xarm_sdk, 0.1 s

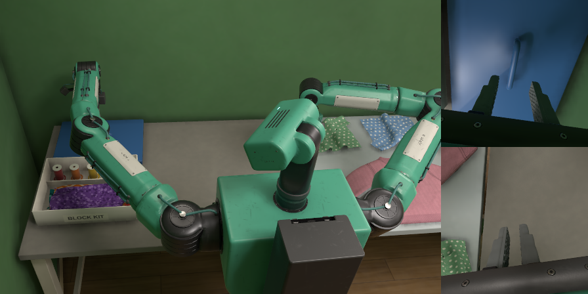R 467 -173 203, 0 0 -100, -33 94 0, 15. L 762 528 124, 1 0 -100, 100 -2 1, 43. Base. Camera -585 292 1136, 74 -14 -66, -14 -99 5
right.set_servo_cartesian([466.7, -172.8, 203.2, -180.0, 0.2, -160.8])
right.set_gripper_position(114)
left.set_servo_cartesian([761.6, 528.3, 124.1, 179.7, 0.2, 88.6])
left.set_gripper_position(332)
base.move(0.0, 0.0, 0.0)

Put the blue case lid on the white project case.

right.set_servo_cartesian([467.0, -172.9, 203.0, -180.0, 0.2, -160.8])
left.set_servo_cartesian([761.6, 527.4, 118.8, 179.7, 0.2, 88.6])
